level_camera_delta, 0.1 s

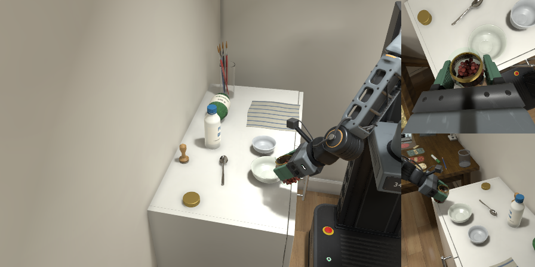R 211 677 772, -61 70 38, 53 0 85, 58. Camera 790, -2 58 81, 100 4 0

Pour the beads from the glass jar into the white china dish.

R517501517491507486488
